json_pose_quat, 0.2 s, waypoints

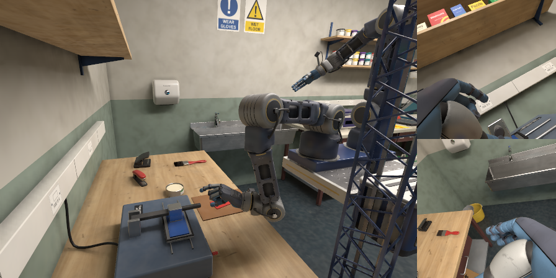R 568 -42 540, -12 87 -47, 89 -12 -44, 81, tips 13 -10 103, 18 89 104, 3 90 105, -11 90 102. L 181 612 163, 50 73 -47, 0 -54 -84, 39, tips 12 -5 104, 13 -77 105, 5 -36 60, -8 -34 53. Camera -428 813 565, 91 -30 -28, -31 -95 1
{"right": {"position": [0.568, -0.042, 0.540], "rotation": [0.460, -0.712, -0.479, -0.228], "gripper": 0.081, "thumb": [0.013, -0.010, 0.103], "index": [0.018, 0.089, 0.104], "middle": [0.003, 0.090, 0.105], "ring": [-0.011, 0.090, 0.102]}, "left": {"position": [0.181, 0.612, 0.163], "rotation": [0.464, -0.848, 0.124, -0.225], "gripper": 0.039, "thumb": [0.012, -0.005, 0.104], "index": [0.013, -0.077, 0.105], "middle": [0.005, -0.036, 0.060], "ring": [-0.008, -0.034, 0.053]}}

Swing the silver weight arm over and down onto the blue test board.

{"right": {"position": [0.569, -0.042, 0.540]}, "left": {"position": [0.181, 0.599, 0.196], "rotation": [0.458, -0.850, 0.124, -0.227], "thumb": [0.012, -0.004, 0.105], "index": [0.013, -0.075, 0.105], "middle": [0.005, -0.036, 0.062], "ring": [-0.008, -0.034, 0.054]}}
